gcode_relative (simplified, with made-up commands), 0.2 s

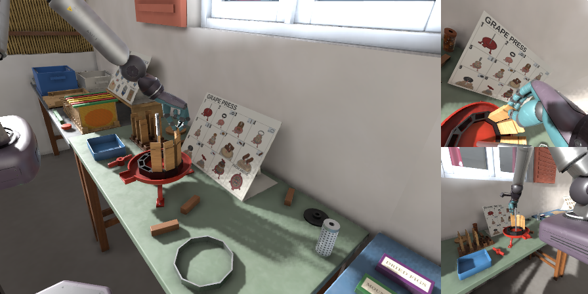R 557 7 217, 4 -8 -100, 96 -28 6, 1, tips 14 38 124, 24 54 125, 6 55 125, -10 43 56, -22 42 51. Base. Camera 160 -727 569, 56 69 -46, 79 -61 5

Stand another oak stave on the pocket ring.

G91 G1 X-1.3 Y-4.4 Z-2.9 A1.6 B0.0 C-0.1 S0.0
